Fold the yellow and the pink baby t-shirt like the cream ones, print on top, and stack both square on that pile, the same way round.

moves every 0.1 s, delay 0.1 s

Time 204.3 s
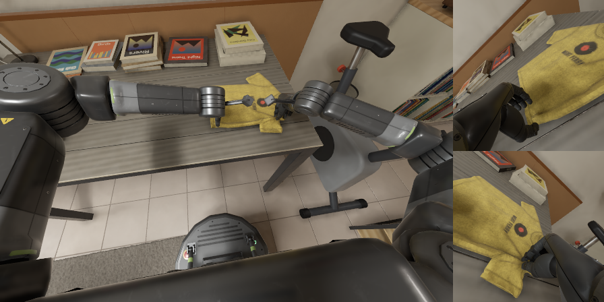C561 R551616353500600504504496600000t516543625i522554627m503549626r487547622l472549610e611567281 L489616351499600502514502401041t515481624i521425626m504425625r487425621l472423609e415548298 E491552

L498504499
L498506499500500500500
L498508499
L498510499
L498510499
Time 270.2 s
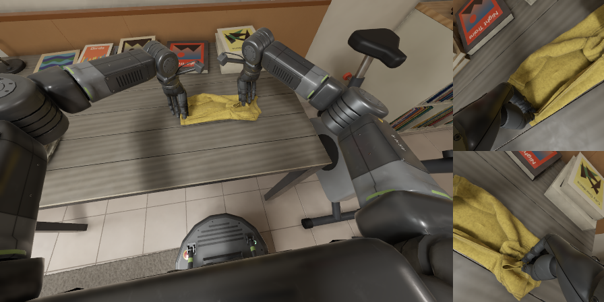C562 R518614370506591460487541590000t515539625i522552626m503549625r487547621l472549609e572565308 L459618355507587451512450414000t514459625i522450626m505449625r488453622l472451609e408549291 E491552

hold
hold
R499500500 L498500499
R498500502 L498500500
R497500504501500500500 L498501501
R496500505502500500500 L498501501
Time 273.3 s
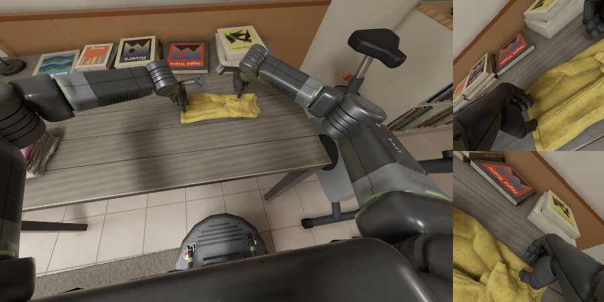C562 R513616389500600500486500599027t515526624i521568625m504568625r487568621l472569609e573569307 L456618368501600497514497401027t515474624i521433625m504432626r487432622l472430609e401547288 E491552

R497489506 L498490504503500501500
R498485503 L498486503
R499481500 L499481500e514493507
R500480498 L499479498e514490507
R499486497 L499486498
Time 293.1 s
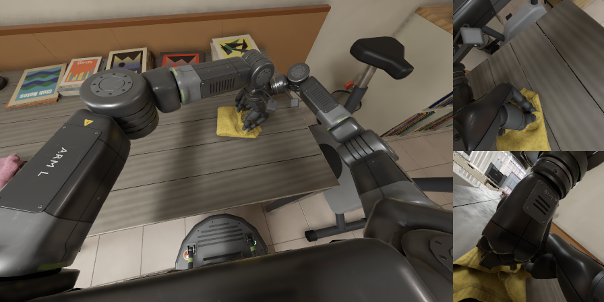C562 R515614360455589499411455497000t515543625i522555627m502551626r487547621l472548609e589585293 L520614337457589486415454473000t515463626i522449626m507448626r487453622l472451609e451550297 E491552

R501499499500500498500t502515493i498492497m502499498r500508501l500506501 L500500497501500498500t502479491i499505498m498503497r500493500l498493501
R501499499500500495500t500494499i499504498m501509499r500512501l499513501 L501500497502500496500t500500498i499492500m498492499r500486500l500486500
R503500498501500493500t500486500i499509499m501512499r500512500l500513500 L502501498502500494500t500508499i499488500m498489499l501484500
R504500498501500490500t500484500i500512499m501511499r501508499 L503501498503500491500t500511500i499488499m498489499r501492499l501489499
R506501498501500488500i500507499m500507500r500507500l501507499 L504501498504500489500t500510501i500491499m499493500r500494500l501495499
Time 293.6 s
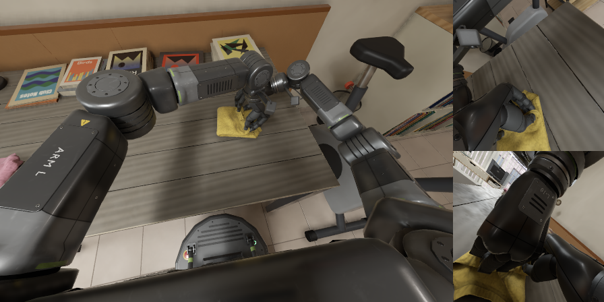C562 R517614360461592499408461497012t515535624i521561626m504561625r487559622l472561609e590583294 L522614337462592488412460472012t515466624i521440626m504439625r487440622l472436610e447551297 E491552

R507500499501500487500t500496500i500501499m500502500r500505500 L506501498505500487500t500503500i500497499m500498500
R508502499500500486500t500500501m500499501l500503500e495486510 L507501498505499486500i500501500
R508501500500500486500i500498500 L508502499504499486500t500499500m500501500r500499500
R509500500501500486500 L509501499504500487500m500501500
R510500499501500488500t500501500 L509501498504500489500
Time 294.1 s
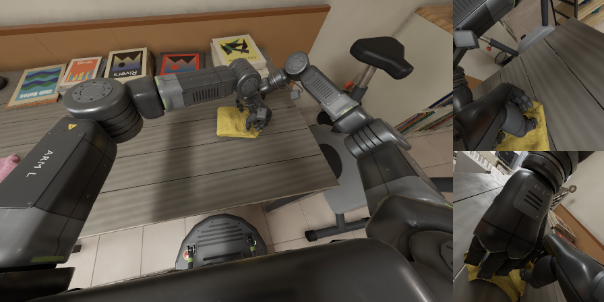C562 R521615361481598499402481497022t515528625i521565625m504565625r487565622l472567609e591577296 L526614337482598494407481470021t515471624i521435625m504435625r487435622l473433609e439555297 E491552

R511500498500500489500 L510500498504500490500
R512500499500500491500 L511500498503500491500
R511499499500500492500 L511500499502500493500
R512498499501500495500 L511499499502500495500
R511497498 L511498498501500498500e525502500
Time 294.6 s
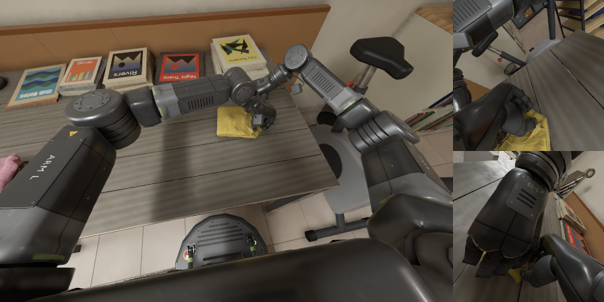C562 R528615361498600500400498497020t515529625i521564625m504564626r487565622l472567609e591573298 L533615338498600499405498469020t515471625i521436626m504436625r488435622l473433609e437560297 E491552

R510495499 L510495498
R508492499 L508491498
R506487499 L505486498
R503483499 L502483499
R501480499 L501481498
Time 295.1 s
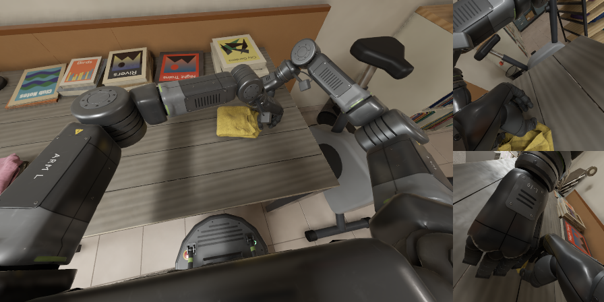C562 R533611361500600500400500497020t515529625i521564625m504564626r487565622l472567609e594570297 L538610338500600500405500469020t515471625i521436626m504436625r488435622l473433609e441557297 E491552

R500482498 L500483498
R499489498 L499489497
R499495498
L498500498
hold
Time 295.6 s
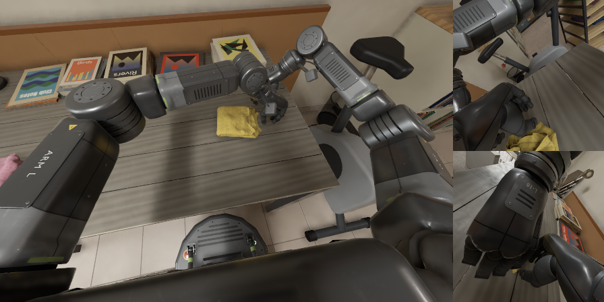C562 R533605362500600500400500497020t515529625i521564625m504564626r487565622l472567609e594568298 L538605338500600500405500469020t515471625i521436626m504436625r488435622l473433609e441555297 E491552

hold
hold
R498500498 L492498496500499500500
R496500498 L485496495500498500500
R494499497 L476494495500496500500
R492499496 L470494495499495499500e486498500
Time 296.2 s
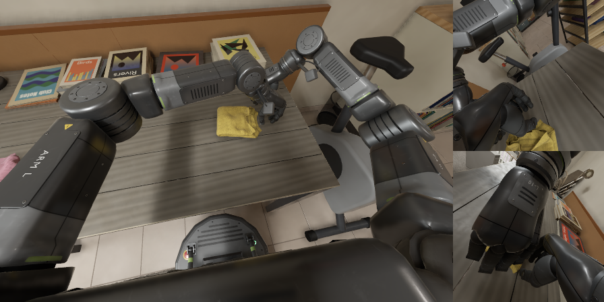C562 R533605362500600500400500497020t515529625i521564625m504564626r487565622l472567609e593568298 L536604337500600499405500468020t515471625i521436626m504436625r488435622l473433609e438554297 E491552

R491499495 L464493495498494499500
R490500494e493500504 L460493495498492499500
R488500494e493500504 L458493495497491499500
R486499493 L457495496497490499500
R483501490 L456496498496488500500
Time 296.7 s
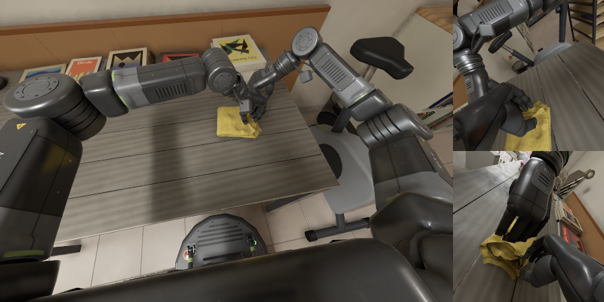C562 R528604360500600500400500497020t515529625i521564625m504564626r487565622l472567609e593568299 L517600336502600496410500456020t515471625i521436626m504436625r488435622l473433609e416551294 E491552

R482500489500499500500 L456496500496487500500
R481501487 L457496500495486500500
R481501487500499500500 L457498501495486500500e482498492
R483501487 L458498502495485499500e484498492
R485501488 L460499502495485499500e487499493
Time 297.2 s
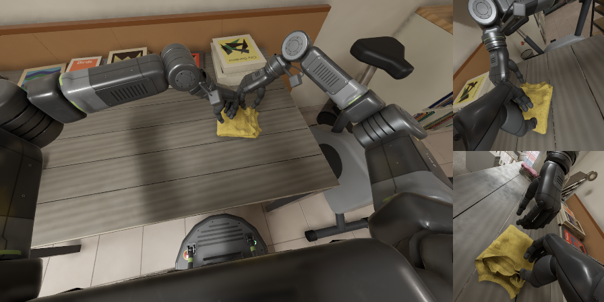C562 R520605355500600500400500495020t515529625i521564625m504564626r487565622l472567609e591569299 L496598336504599490423497436020t515471625i521436626m504436625r488435622l473433609e400549287 E491552

R486501489 L463501502495485499500e490501494
R487502489 L464502502495485499500
R489503489 L465502503495485499500
R489505488 L466502503495484499500
R490506489 L467502504496484498500
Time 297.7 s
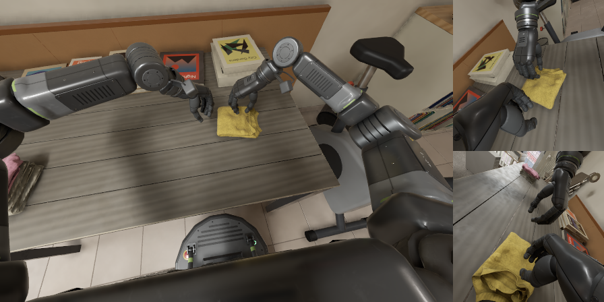C562 R514606350500600500400500495020t515529625i521564625m504564626r487565622l472567609e590571299 L478599338510598483442492419020t515471625i521436626m504436625r488435622l473433609e389549280 E491552

R491507490 L468503504496484498500
R494508492 L469504504496484498500
R495508494 L471504504496484497500
R496510495 L475505504496485497500e500501500
R497511495 L478506505496487497500
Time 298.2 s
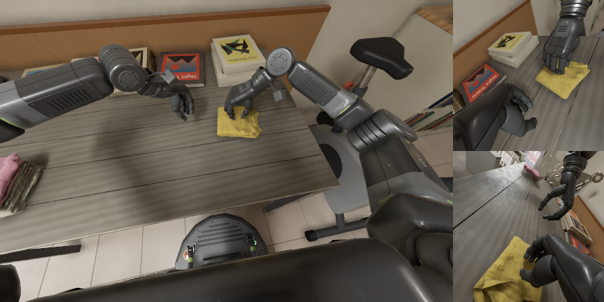C562 R511610347500600500400500496020t515529625i521564625m504564626r487565622l472567609e590573298 L463600341520596480467487407020t515471625i521436626m504436625r488435622l473433609e382550273 E491552

R498510496 L483506504497490498500
R499508498 L487505502498493499500
L493503500500496499500
hold
L499501499500500500500
